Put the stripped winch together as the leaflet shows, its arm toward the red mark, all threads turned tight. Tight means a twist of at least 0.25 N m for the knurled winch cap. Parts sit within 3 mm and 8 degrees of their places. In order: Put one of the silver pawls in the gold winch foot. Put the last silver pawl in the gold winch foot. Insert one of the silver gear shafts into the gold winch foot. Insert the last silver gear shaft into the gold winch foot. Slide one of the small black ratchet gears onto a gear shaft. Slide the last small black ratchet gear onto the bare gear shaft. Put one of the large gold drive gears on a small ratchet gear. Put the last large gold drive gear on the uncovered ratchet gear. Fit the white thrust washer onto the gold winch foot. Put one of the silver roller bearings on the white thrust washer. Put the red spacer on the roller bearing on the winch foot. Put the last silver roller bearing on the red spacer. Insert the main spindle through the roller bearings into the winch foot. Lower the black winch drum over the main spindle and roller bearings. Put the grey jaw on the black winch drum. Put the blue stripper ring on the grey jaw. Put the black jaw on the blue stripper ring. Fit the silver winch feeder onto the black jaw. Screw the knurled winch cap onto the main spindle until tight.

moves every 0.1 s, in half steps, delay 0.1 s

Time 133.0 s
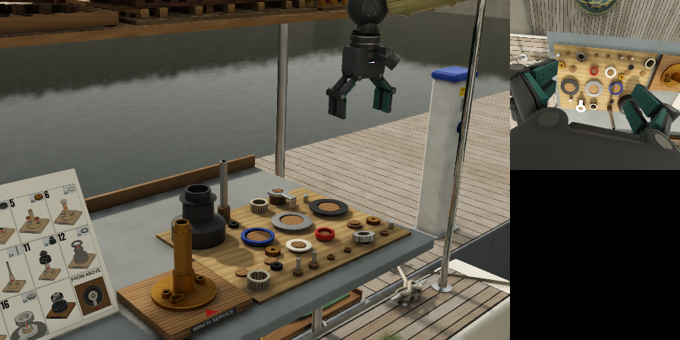C520 R562585573500600500412499453112e680505563

hold
B500500504
B500500513
B500500527
R497500498 B500500540
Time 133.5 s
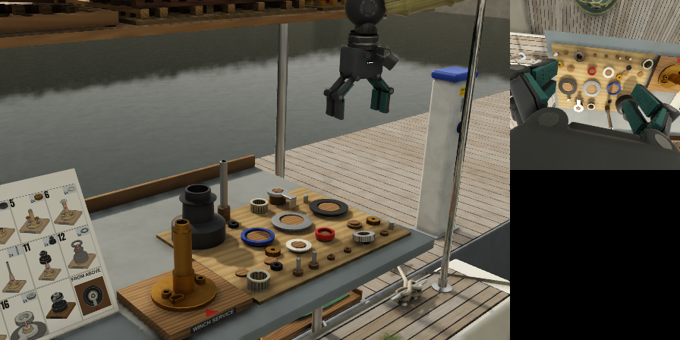C520 R559585570499600500413499451112e678505563

B500500552
R498500496 B500500561
B500500568
B500500573
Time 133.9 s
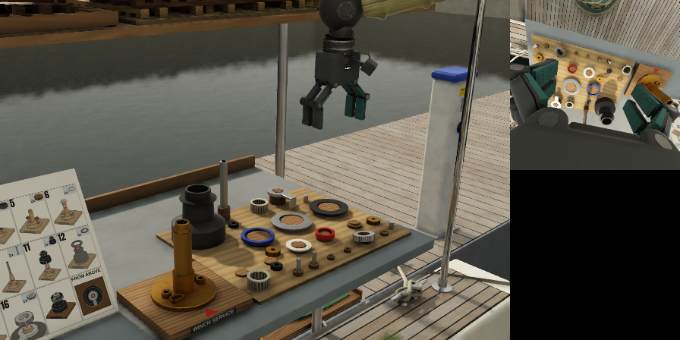C520 R542585551500600500422499437112e663505563

R498500499 B500500575
B500500575
B500500572
B500500566
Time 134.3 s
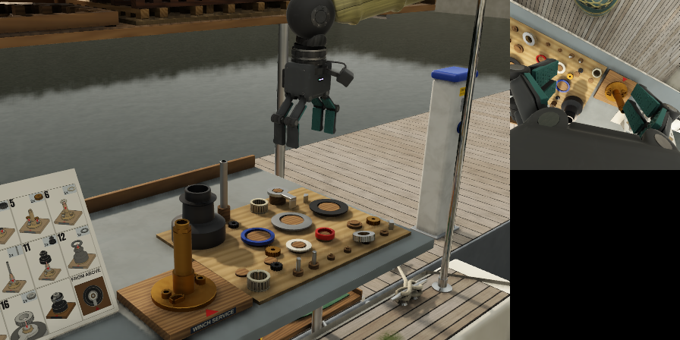C520 R525585520500600500438500422112e640505559

B500500558
B500500549
B500500537
R502500501 B500500524
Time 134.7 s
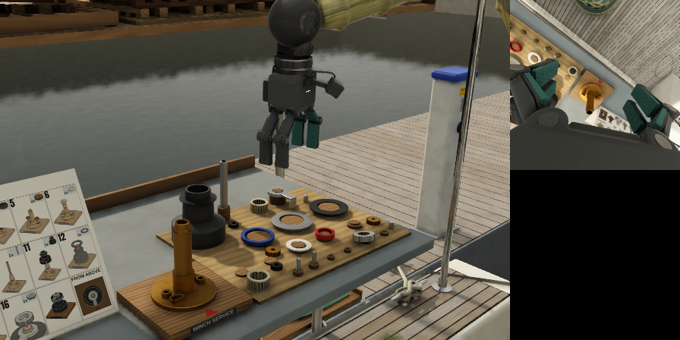C520 R518585496500600500452500412112e623505553

R502498504 B500500510
hold
hold
hold
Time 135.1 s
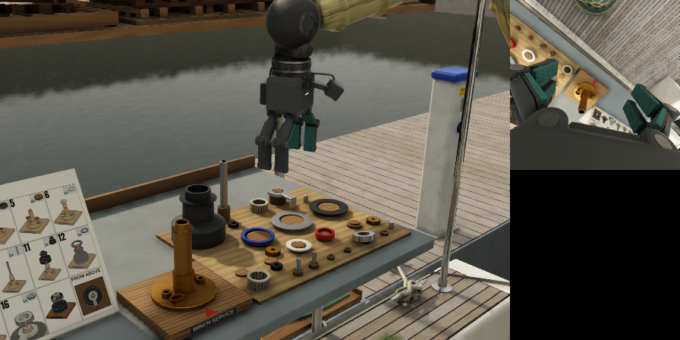C520 R517585492500600500454500411112e620505551

hold
R502488501
R505478507500500500460
R516486521500498500460
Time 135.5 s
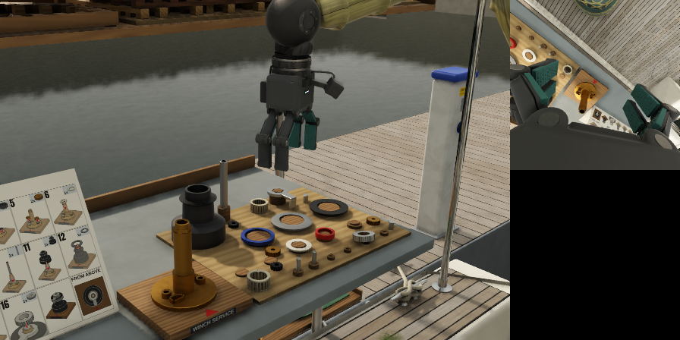C520 R517583493500600500454499411112e620505551

R529508538502496501460
R545532561501494503460e544498556
R560548579501494503460e555502573
R570558591501494503474e562506580
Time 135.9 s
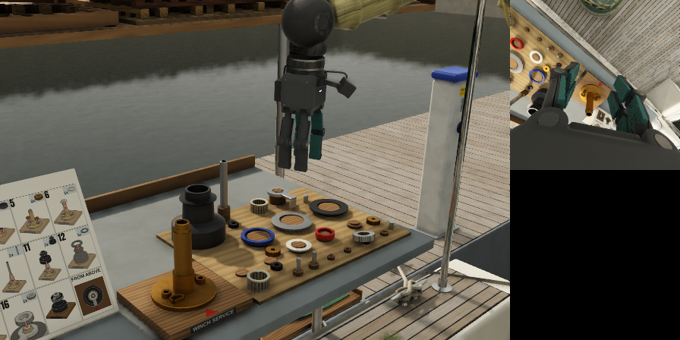C520 R525587503498600500457499410057e627504558

R571562592502492501500e565510579
R573562593502492501500e568514579
R572562595502492501500e570518578
R573562598503492502500e571522576
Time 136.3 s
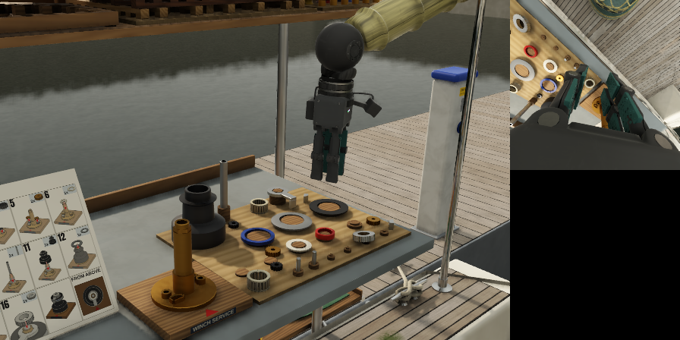C520 R540601523496600500462499407035e641506576

R573562598503492502500e574528575
R572562595502492501500e575532574
R572562595502492501500e576538572
R571562597503492502500e579542571
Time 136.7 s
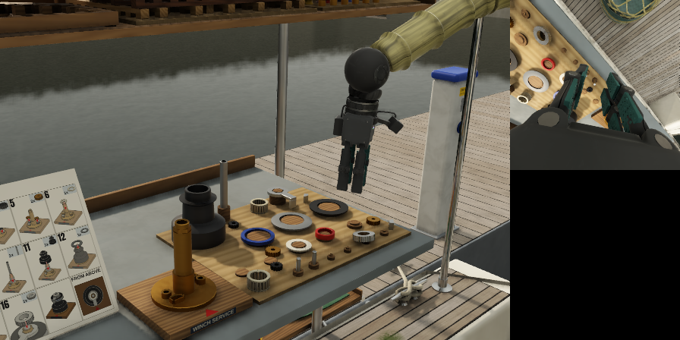C520 R556615544494600501468499405035e657513593

R572562595502492504500e583548569
R572562595503492502500e585554568
R571560597503492502500e589562566
R571560597502494501500e595572564
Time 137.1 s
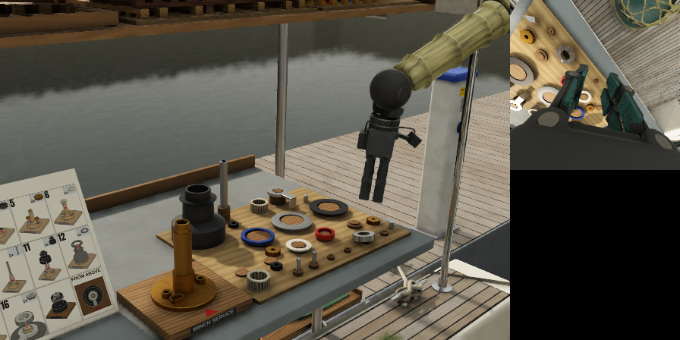C520 R572629565492600502474499403035e675524609

R573562598502494501500e599580560
R573562598503492502500e602590555
R569558593503492502500e604596549
R553546572e581590540
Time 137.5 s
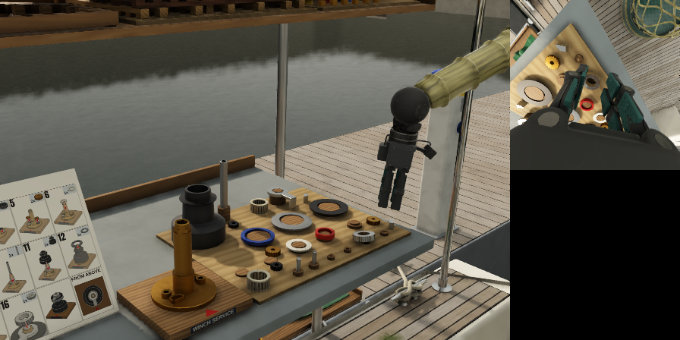C520 R588642585489599501480499402035e697542623

R537532552504498500500e561600542
R529524542504498500500e554624546
R529524542503498499500e554642546
R529528542503498499500e546640536
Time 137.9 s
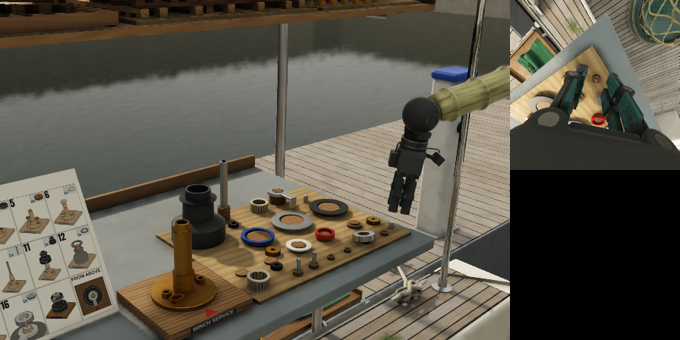C520 R596650596488599501483499401035e714567633

R525532537503498499500e536630526
R516530523e521592515
R506522510e507550508
R501512503e502516504
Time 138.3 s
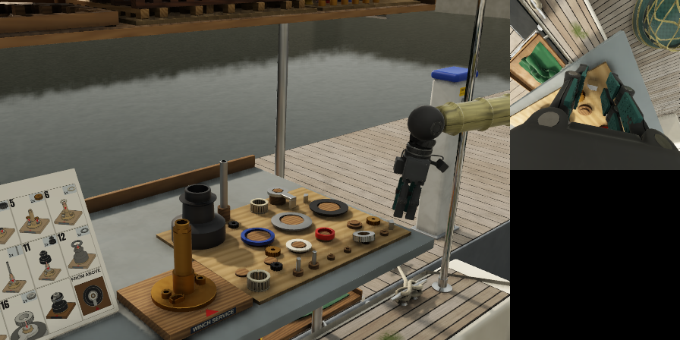C520 R601657603488599501485499401035e722595639

R500504500
hold
hold
hold
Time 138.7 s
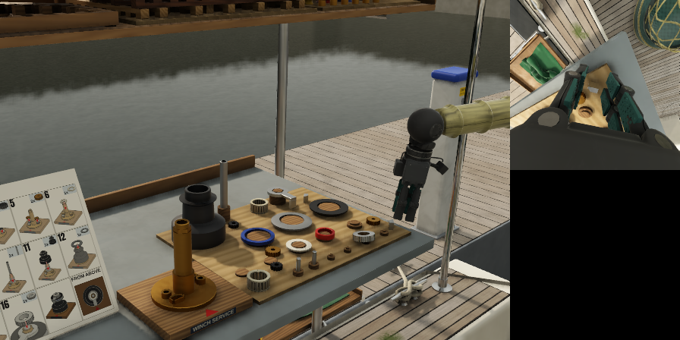C520 R601658603488599502485500401035e722597639

hold
R498498499
R497498498
hold
hold
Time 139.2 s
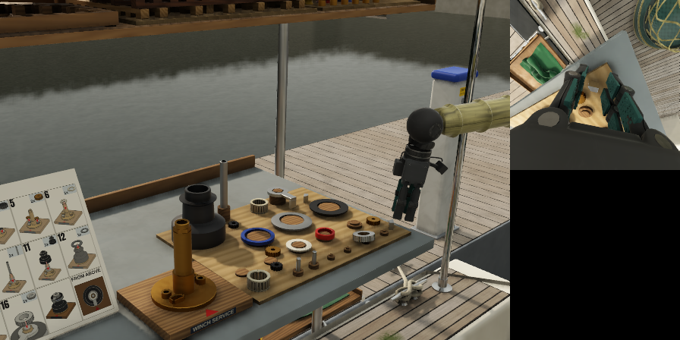C520 R600658603488599502485500401035e721596639

hold
R499508497
R498518496500498500500e497520505
R498522496
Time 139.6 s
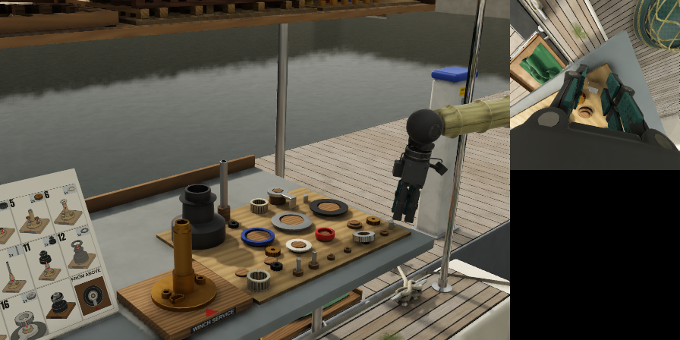C520 R600659603488599502485500401035e721596639

R498524499
R498518499e502516504
R499512497e500526504
R501508498e501518503
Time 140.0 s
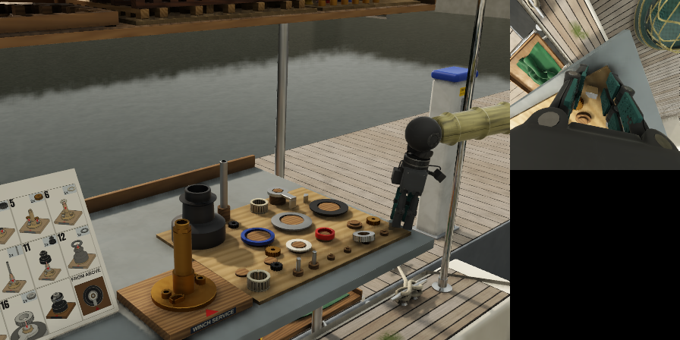C520 R600663602488599502486500401035e720599640

Re502506501
hold
R498498499500500500482
hold
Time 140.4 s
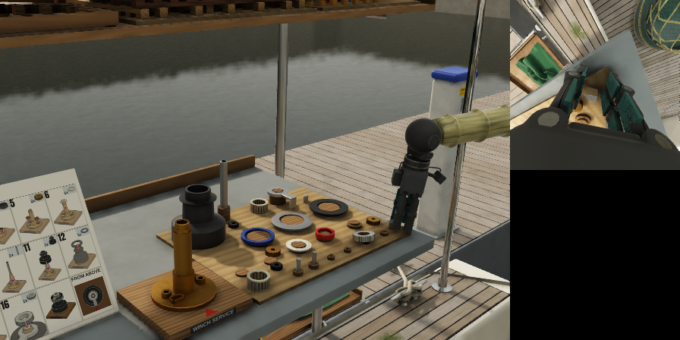C520 R600664602488599502485500401034e721602641

hold
hold
hold
R499498497500500500493
R499498497500500500504
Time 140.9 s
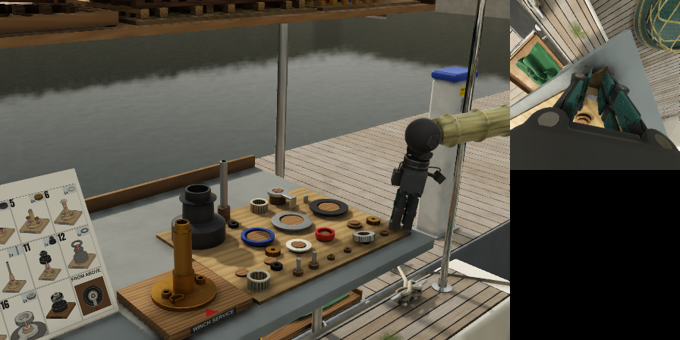C520 R600664602488599502485500401021e720601641

hold
R500500500
hold
hold
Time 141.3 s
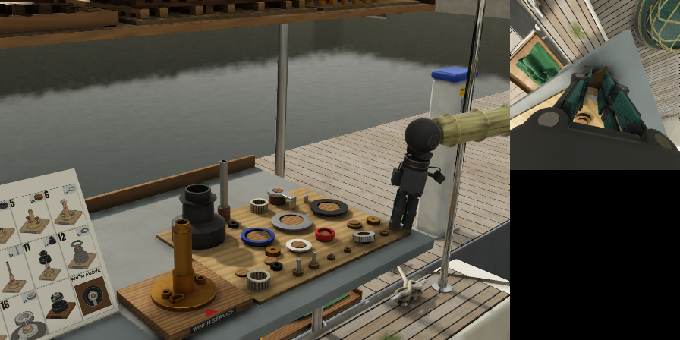C520 R600664602488599502485500401021e720601641

hold
R499484497
R498468496e499504502
R493452492e491502504
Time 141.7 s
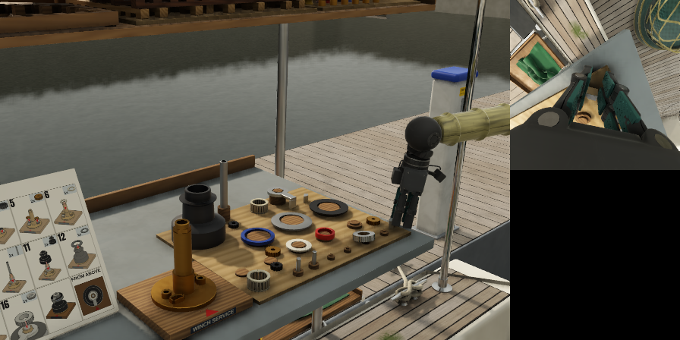C520 R600662602488599502485500401021e720601641

R487444483500502500500e479480504
R468446463500506500500
R453458442500508500500
R438476427500510500500
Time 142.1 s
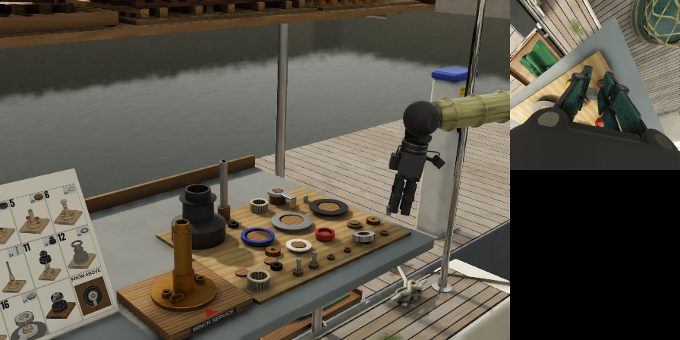C520 R595651597488599502482500402021e715595641

R431492420499512502500e393384489
R426498416499514502500e378392482
R424500412497514501500e369402475
R422500408497514501500e363410465
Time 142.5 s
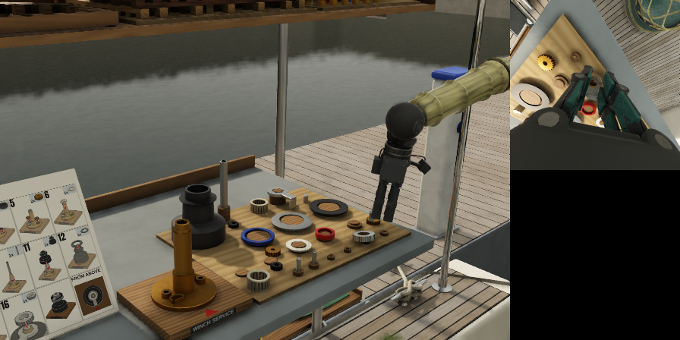C520 R581649580489599504473501404021e691568639

R417498403499514502500e358418454
R414498401499516502500e354426445
R410500399499516502500e353436438
R410500397498516503500e358446429
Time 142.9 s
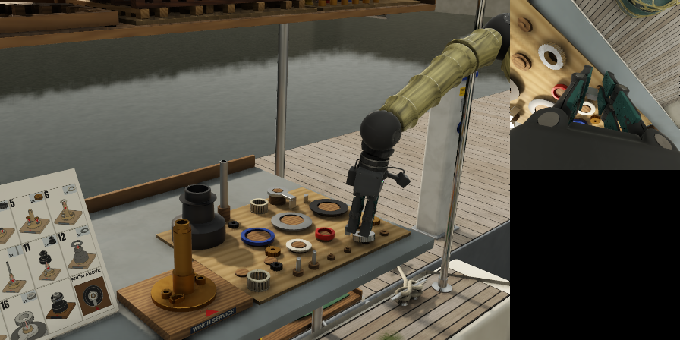C520 R563649559490599505462501407021e660549628

R410498397498516503500e366456424
R411498398497518501500e372466418
R410498397499518502500e377474413
R410498397499516502500e386482410
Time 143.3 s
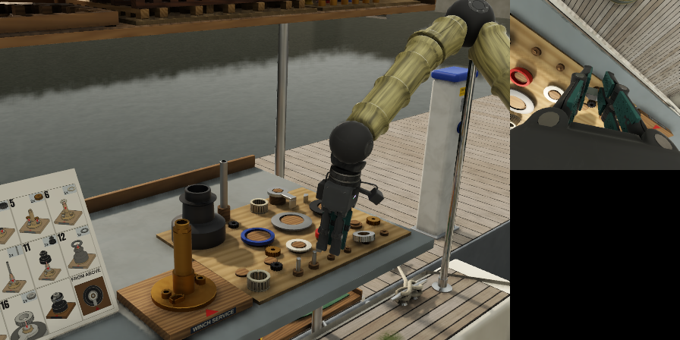C520 R543648537490599506451501413021e630539612

R411498398499516502500e391488409
R408498400499518502500e398494408
R403500404499518502500e404502407
R396500412499516502500e410510408
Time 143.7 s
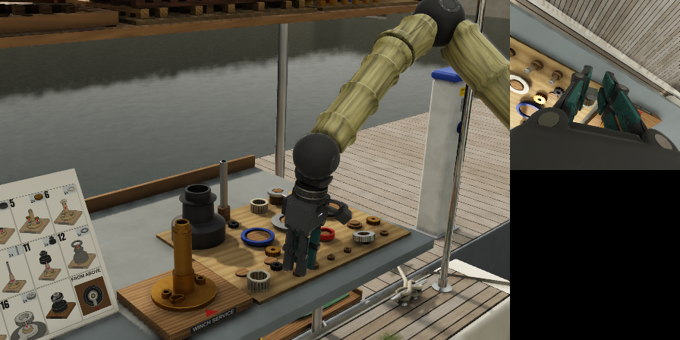C520 R524648515491599508440501420021e605536591

R384498428498516503500e417520417
R375498448500518504500e421532424
R369498470501516503500e427542434
R367498485501514503500e432546442
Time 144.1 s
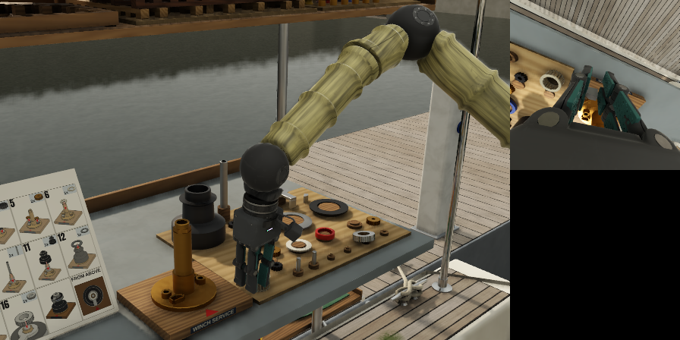C520 R499648501492599508431501428021e586541573

R376498495499514502500e440546449
R393500498501510503500e449544452
R422506503501508503500
R449512505501506503500
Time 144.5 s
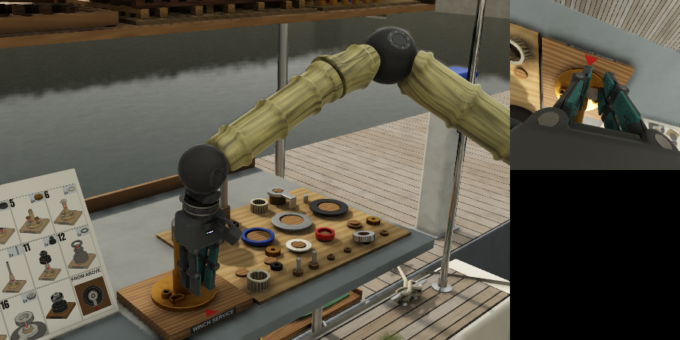C520 R475648498493599509425501434021e572552561

R473514507
R490516506
hold
hold
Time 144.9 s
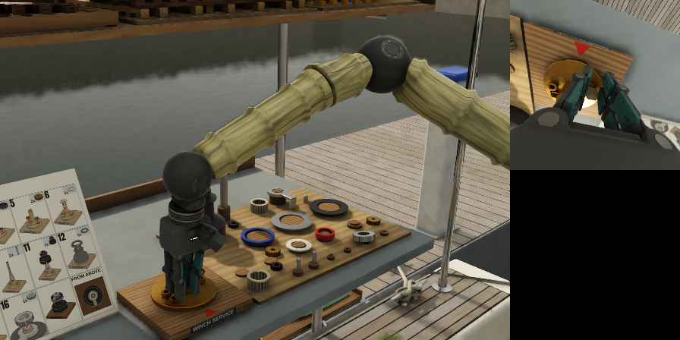C520 R470652499492599509424500435021e569556557

hold
R500500500
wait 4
R502508504
R503518506498500499500
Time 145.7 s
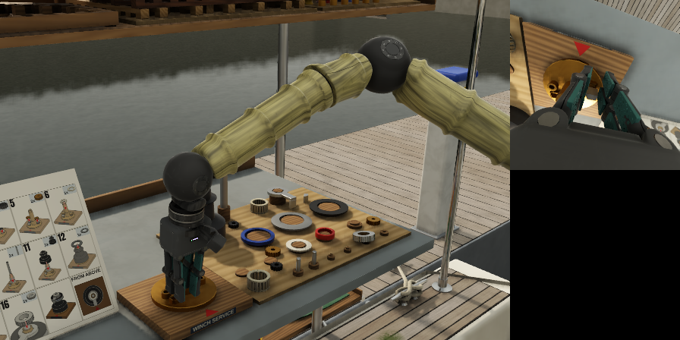C520 R470652499492599509424500435021e569556557

R501520505
R501518503e494514506
R500514500501500498500
R500512500
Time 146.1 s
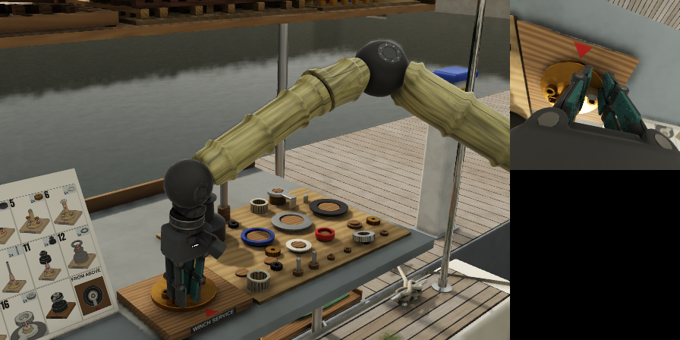C520 R470656500493599508424500435021e568558559

hold
hold
hold
R500500500500500500510
R500500500500500500508
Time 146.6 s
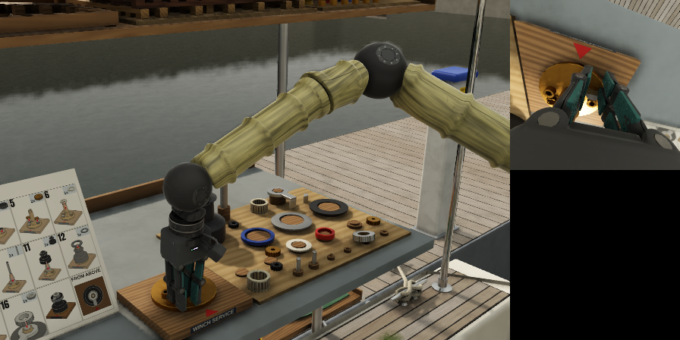C520 R470657500493599509424501435021e567559558

hold
hold
hold
hold
R500486500
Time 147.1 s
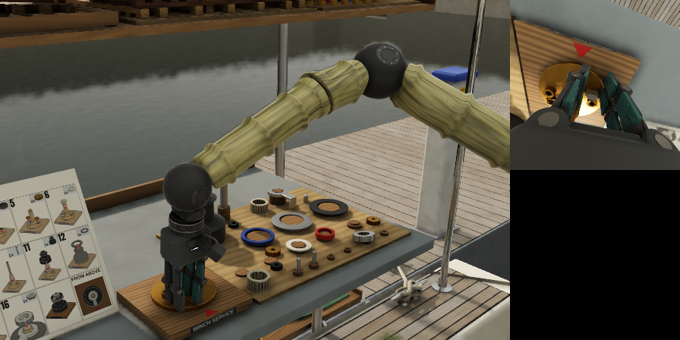C520 R470657501493599509424501435029e567559558

R502472501
R506458501
R510452503e515480511
R517452507498498499500
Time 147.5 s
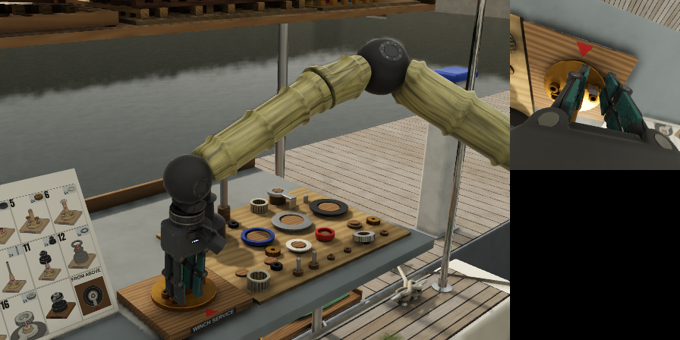C520 R470652501493599509424501435029e569556558

R530458515497496498503
R557468526496494495500
R578478536494492494500e550472569
R598492550492490493500e562480589
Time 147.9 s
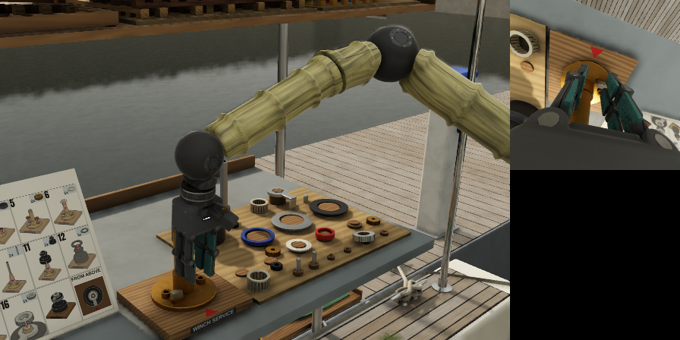C520 R477643504495600506426500433032e575550565

R610502562492488491500e572488600
R606508576490486490500e574500603
R595506588491486488500e575510606
R579508604491486488500e572522602
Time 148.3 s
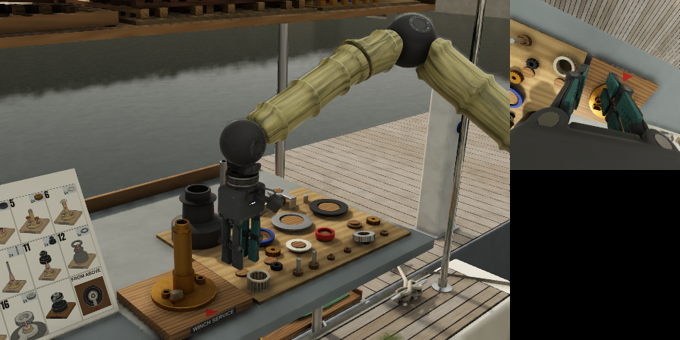C520 R499643517499600500432500427032e590547586

R564510616492484486500e570532599
R550510624490484485500e566538589
R541508625492484486500e561540577
R537508628492484486500e558540568
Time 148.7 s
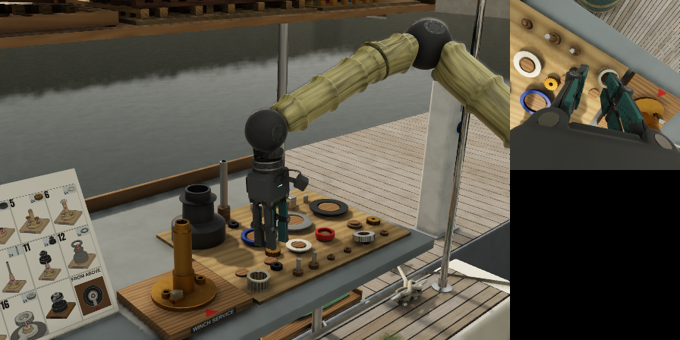C520 R514644541508599493440499420032e606553607

R537510628492486486500e554540562
R537510628494486487500e551538555
R537510628495484485500e549536547
R537508628495484485500e544532540
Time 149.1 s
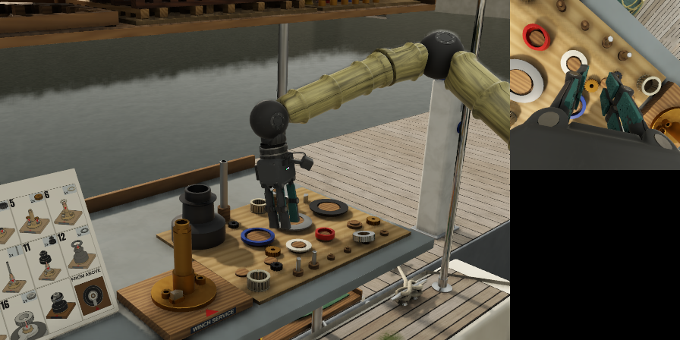C520 R522646568518598489450499414032e619561621

R537510628495484485500e540532535
R537508628496484486500e536528530
R537508628496484486500e529528526
R537508628497484485500e525526521
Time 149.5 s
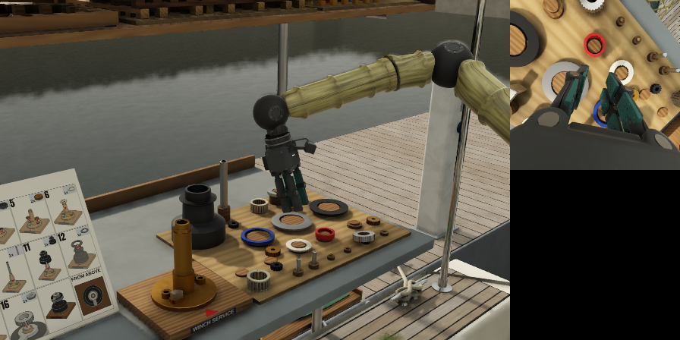C520 R530648595529595487460499408032e628568629

R537510628497484485500e518524517
R537510628497484485500e514524515
R536508625497484485500e508516509
R532508611498486487500e498494496
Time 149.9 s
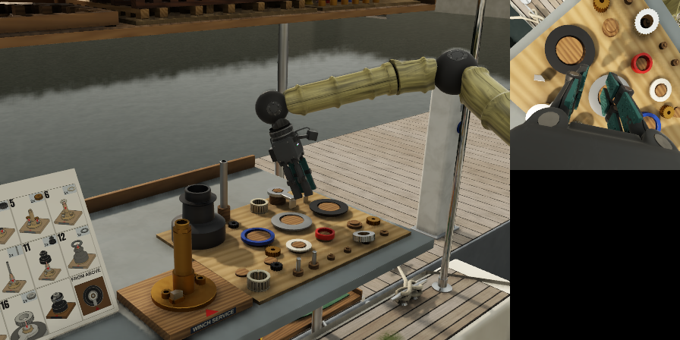C520 R538650623540591487471499404032e633574634

R527508592500488488500e487476486
R519510567501492491500e484476484
R512514544501494494500e487490490
R505520524
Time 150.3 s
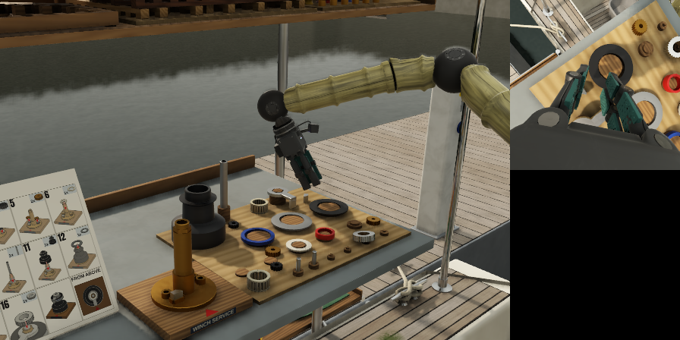C520 R544652643547587489479499402032e632571632

R501518510
R500510500
hold
hold
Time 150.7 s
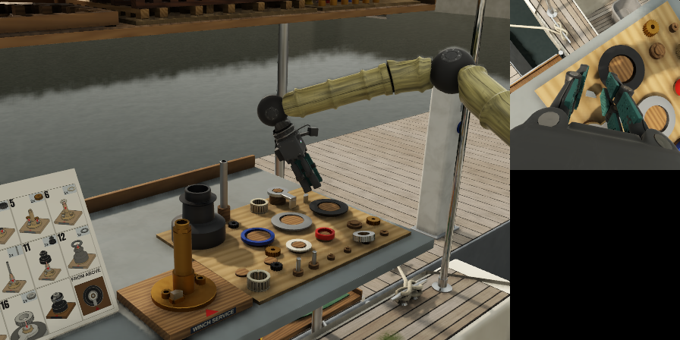C520 R545655646549587490480500402032e631572632

hold
R497508498500498500500
R495518497500496500500
R497524498500496500500
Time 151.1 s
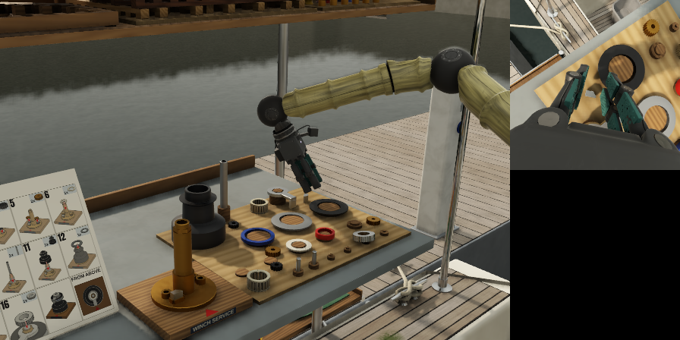C520 R545656646549587491481500402032e630572632

R498524499
R500518500
R500512500
R500506500
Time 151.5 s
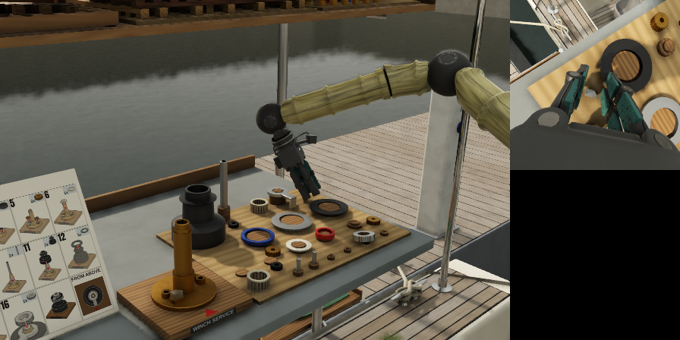C520 R544661646549587491483500402032e629574632

hold
R501500498500500500484
hold
hold
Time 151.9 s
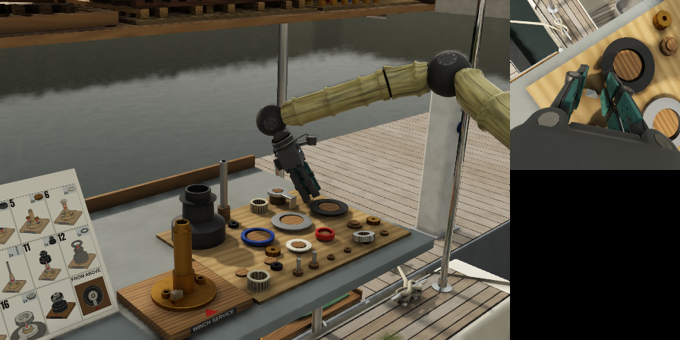C520 R544662646549587491483500401030e629574632

hold
hold
R498498499500500500494
hold
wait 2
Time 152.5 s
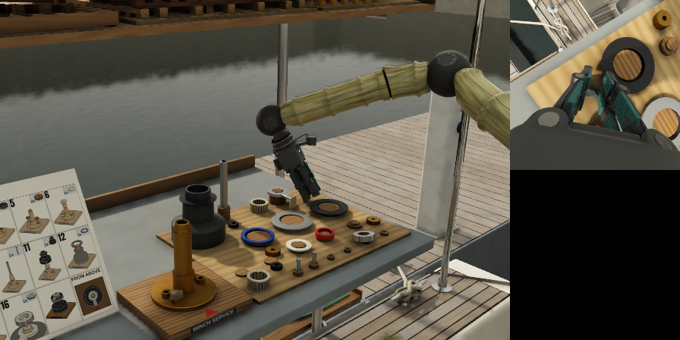C520 R544662646549587491483500401021e628574632

R501498498
hold
hold
R499498497
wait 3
R502484501500498500500
R503472502500494500500
R508474507500480500500e511492502
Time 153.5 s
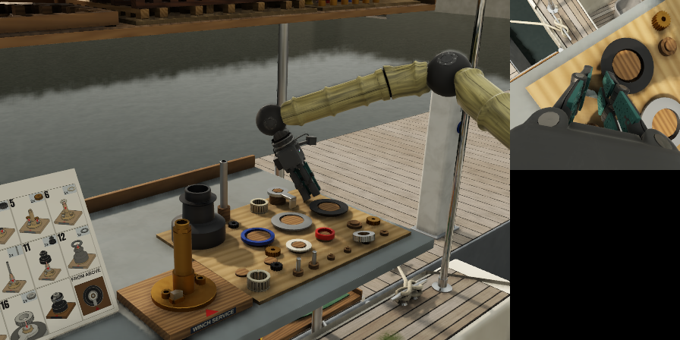C520 R544661646549587491483500401021e629573632

R511488513500468500500
R510504515500468500500
R509514512500476500500
R504518505500486500500
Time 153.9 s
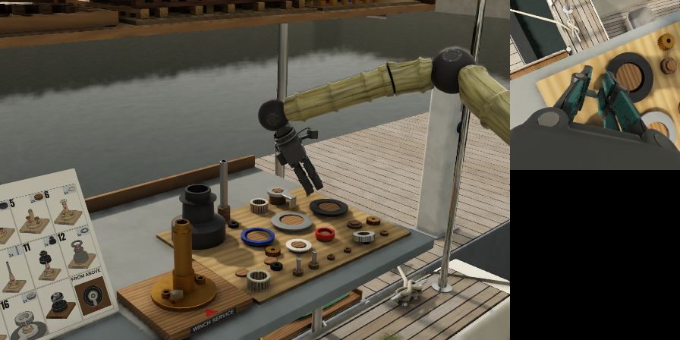C520 R546658649550587501502499400021e631572632

R502516501500494500511
R501510498
hold
hold
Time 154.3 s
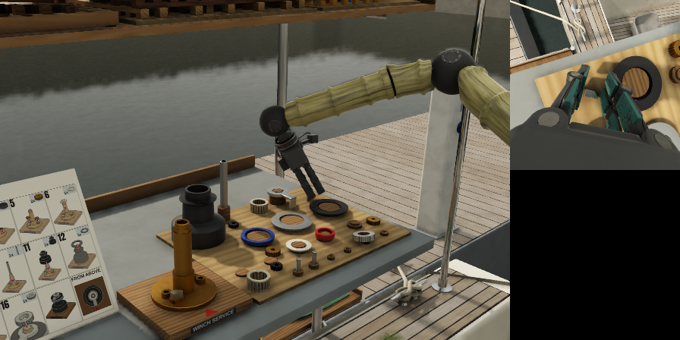C520 R547661650550587504509499400033e631573632

R498498499
hold
hold
hold
R501484498
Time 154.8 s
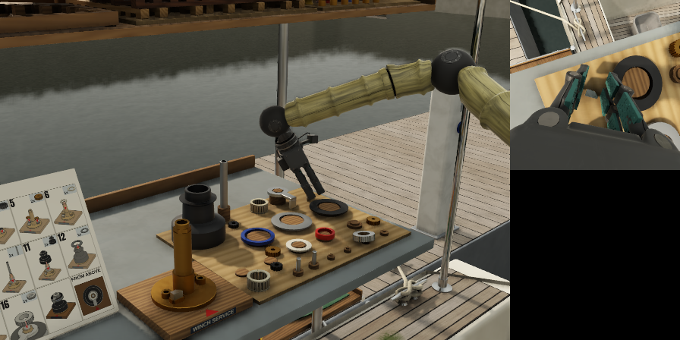C520 R547661650550587504509499400032e631573632

R499468497501500503500e509490501
R493460496501500510500e521488503
R488462497498500520503
R475476499497500537500
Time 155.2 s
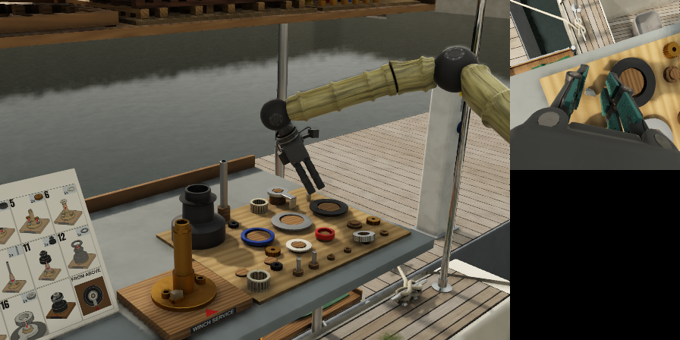C520 R546656649547588504509500400032e634571633

R465492496497500549500
R468504495496500546500
R475512495496500535500e551524523
R486520496498500520500
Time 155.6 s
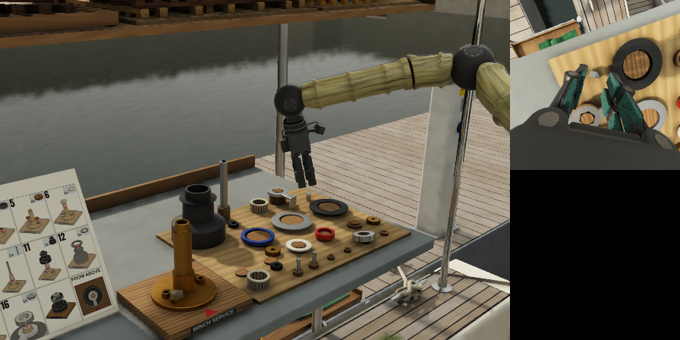C520 R540654649519598502509500400035e646571637

R497522501
R500512500
hold
hold
